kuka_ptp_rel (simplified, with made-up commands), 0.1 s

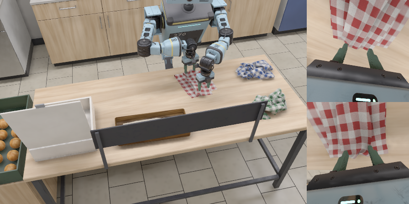R joints 121 25 -91 114 88 -88 77, 431 -59 64, 4 1 -100, 20 -98 0, 56. L joints 122 -6 -95 43 95 -88 -120, 627 -19 64, 0 0 -100, -21 98 0, 56. Torso joints 364. Base. Camera 1966 -582 1386, -69 11 -71, 19 98 -3

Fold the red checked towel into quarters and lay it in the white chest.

R: PTP_REL {A1 0.76, A2 0.96, A3 0.93, A4 -0.01, A5 1.65, A6 -1.14, A7 -4.99}
L: PTP_REL {A1 0.89, A2 2.55, A3 0.45, A4 4.26, A5 0.13, A6 -0.47, A7 6.01}
